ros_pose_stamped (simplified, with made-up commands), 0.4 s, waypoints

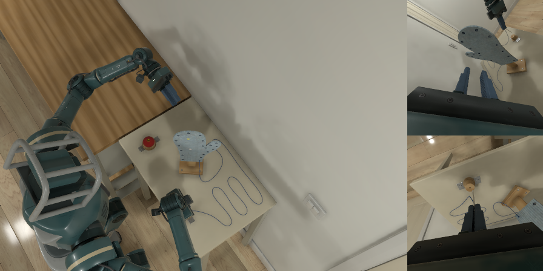R 404 -132 128, 32 10 -94, -7 99 9, 2. L 521 204 309, 20 -93 -31, -36 22 -90, 24. Base. Camera 205 -553 1754, 22 36 -91, 89 -45 3
right_pose: {position: {x: 0.4036, y: -0.1317, z: 0.1280}, orientation: {x: -0.028, y: 0.985, z: 0.048, w: 0.162}}
right_gripper: {position: 0.0018}
left_pose: {position: {x: 0.5210, y: 0.2042, z: 0.3093}, orientation: {x: 0.209, y: -0.780, z: 0.588, w: 0.032}}
left_gripper: {position: 0.0238}
base: {forward: 0.0000, left: 0.0000, turn_left: 0.000}

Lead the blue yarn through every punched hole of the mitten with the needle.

right_pose: {position: {x: 0.4086, y: -0.1282, z: 0.1376}, orientation: {x: 0.092, y: 0.989, z: 0.086, w: 0.073}}
right_gripper: {position: 0.0000}
left_pose: {position: {x: 0.5419, y: 0.1704, z: 0.2597}, orientation: {x: 0.210, y: -0.780, z: 0.589, w: 0.032}}
left_gripper: {position: 0.0148}
base: {forward: -0.0001, left: -0.0001, turn_left: 0.000}
